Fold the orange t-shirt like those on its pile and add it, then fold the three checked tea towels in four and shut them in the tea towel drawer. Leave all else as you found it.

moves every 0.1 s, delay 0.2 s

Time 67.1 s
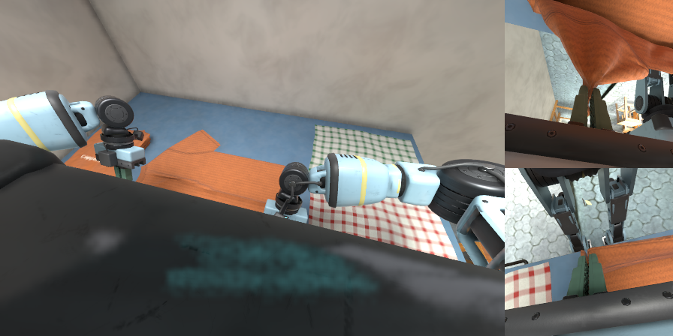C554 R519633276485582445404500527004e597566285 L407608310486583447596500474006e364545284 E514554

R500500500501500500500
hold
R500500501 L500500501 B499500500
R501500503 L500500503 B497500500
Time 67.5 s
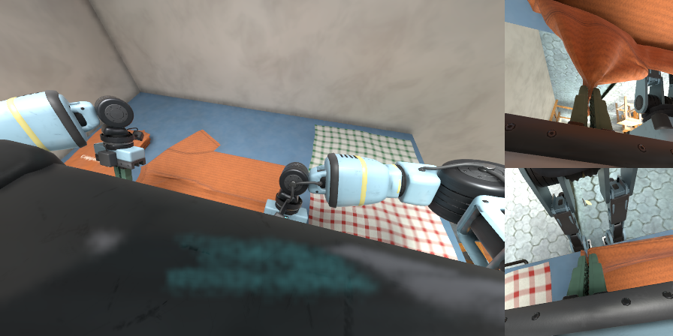C554 R519633276485582445404500527004e597566285 L407608309486583446597500474006e364545284 E514554

R501500505 L501500505 B495500500
R501499506 L501500506 B493500500
R501499507 L502500507 B492500499
R502500509 L502500508 B491500499
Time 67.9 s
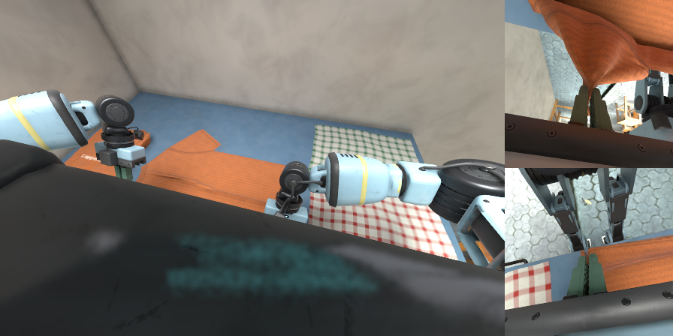C554 R519633277485582445404500527004e597566285 L407608310486583446597500474006e364545285 E514554

R503501510 L502500509 B490500500
R503500510 L502500509 B490500500
R502500509 L502499509 B490500499
R502500509 L502499509e504496507 B491500499
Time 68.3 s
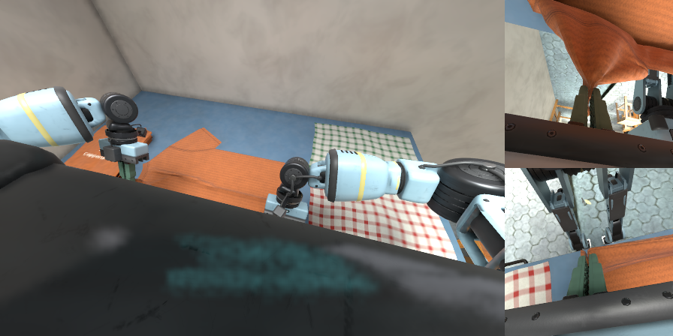C554 R520633281485582445404500527004e596566285 L408608314486583446597500474006e366545288 E514554

R502500508 L502500509 B492500500
R502500507 L502500507 B493500500
R501500506 L502500505 B494500500
R500500504 L501500503 B496500500
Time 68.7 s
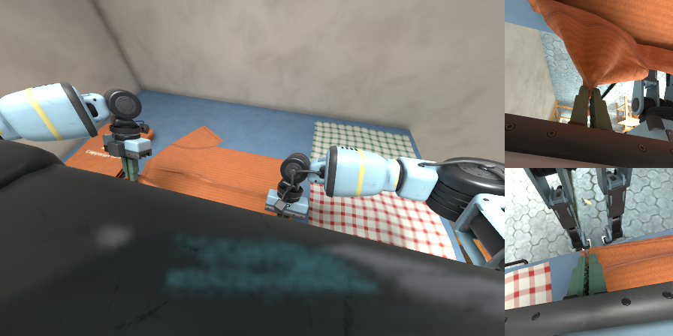C554 R521633284485582445404500527004e596565285 L408608318486583446597500474006e368544291 E514554

R500500502 L500500502
hold
B499500500
R501500501 L501500501
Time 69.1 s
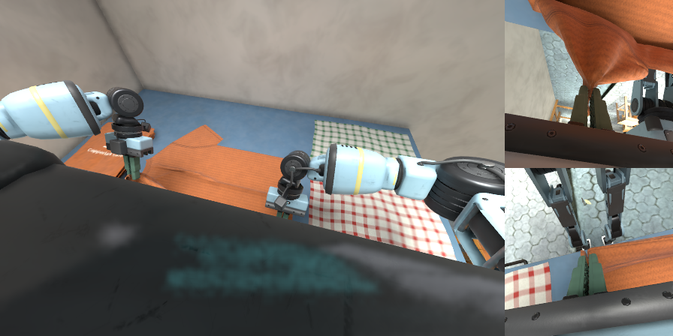C554 R521633286485582445404500527004e595565286 L409608319486583446597500474006e369544293 E514554

L500500501 B498500500
R500500501 L500500502
R500500503 L500500502 B498500500
R501500503 L501500503 B497500500
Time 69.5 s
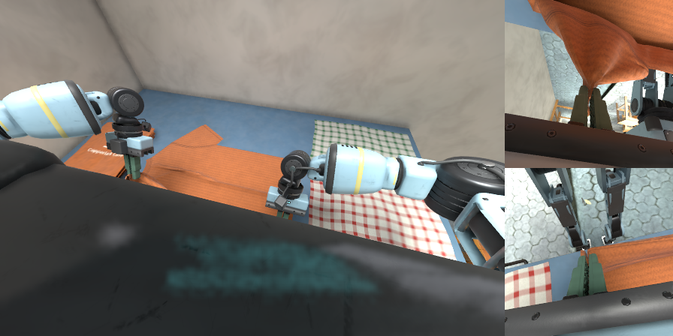C554 R521633286485582445404500527004e595565286 L409608320486583446597500474006e369544293 E514554

R501500503 L501500503 B497500499
R501500503 L501500502 B497500499
R500500504 L501500503 B496500500
R501500504 L501500504 B496500500
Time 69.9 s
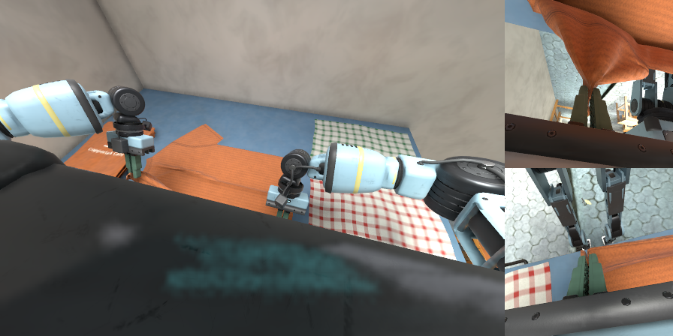C554 R522633288485582445404500527004e595565286 L409608321486583446597500474006e369544293 E514554

R501500504500499500500 L501500504 B496500500
R501500505e498496502 L501500505 B495500500
R501500505 L501500505500499500500 B495500500
R501500504 L500500504 B495500500
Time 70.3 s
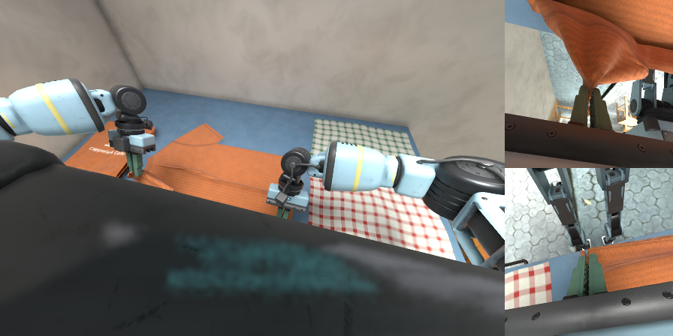C554 R522633289485582445403500526004e595565286 L410608322486583446597500474006e370544295 E514554

R501500504 L501500504 B495500500
R501500505 L501500505 B495500500
R502500506 L501500505 B495500499
R502500506 L501500505 B494500499
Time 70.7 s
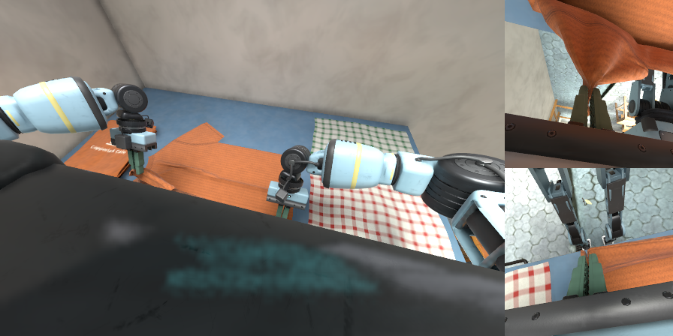C554 R522633291485582445403500526004e594564287 L410608324486583446597500475006e371544296 E514554

R501500505 L501500505 B494500500
R501500505 L501500505 B494500500
R501500505 L501500505 B495500500
R501500505 L502500505 B495500500
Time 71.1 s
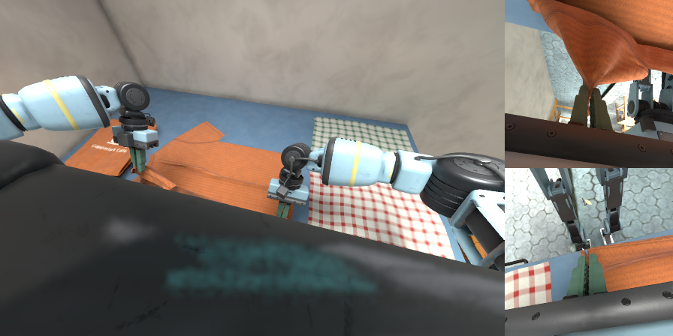C554 R523633294485582445403500526004e593564287 L411608326486583446597500475006e372544297 E514554

R501500505 L501500506 B495500500
R501500505 L501500505 B495500499
R501500505 L501500504 B495500500
R501501505 L501500504 B495500500
